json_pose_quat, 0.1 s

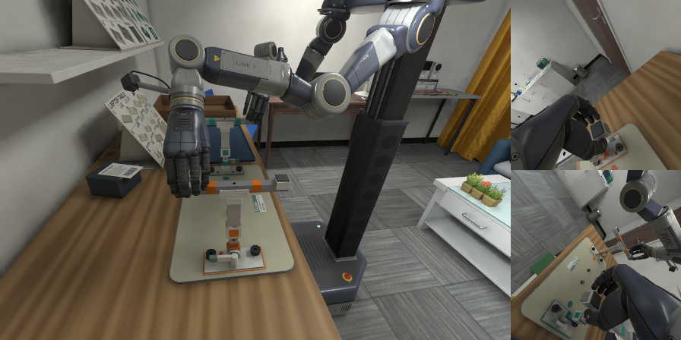R 424 26 1039, 33 0 -95, -1 100 0, 38, tips 15 20 124, 21 73 126, 4 73 125, -12 74 121, -28 76 109. L 631 433 1038, 0 0 -100, -3 -100 0, 37, tips 15 -21 124, 21 -73 125, 4 -74 125, -12 -73 122, -27 -75 109. Base. Camera 570 826 1298, -17 -84 -51, -98 17 5
{"right": {"position": [0.424, 0.026, 1.039], "rotation": [0.166, -0.003, 0.986, 0.000], "gripper": 0.038, "thumb": [0.015, 0.020, 0.124], "index": [0.021, 0.073, 0.126], "middle": [0.004, 0.073, 0.125], "ring": [-0.012, 0.074, 0.121], "little": [-0.028, 0.076, 0.109]}, "left": {"position": [0.631, 0.433, 1.038], "rotation": [0.002, 1.000, -0.015, 0.000], "gripper": 0.037, "thumb": [0.015, -0.021, 0.124], "index": [0.021, -0.073, 0.125], "middle": [0.004, -0.074, 0.125], "ring": [-0.012, -0.073, 0.122], "little": [-0.027, -0.075, 0.109]}, "base": [0.000, 0.000, 0.000]}

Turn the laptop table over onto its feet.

{"right": {"gripper": 0.035, "thumb": [0.015, 0.021, 0.124], "index": [0.021, 0.072, 0.126], "middle": [0.004, 0.072, 0.125], "ring": [-0.012, 0.073, 0.121]}, "left": {"thumb": [0.016, -0.021, 0.124], "index": [0.021, -0.073, 0.126], "middle": [0.004, -0.073, 0.125], "ring": [-0.012, -0.072, 0.122], "little": [-0.027, -0.076, 0.110]}}
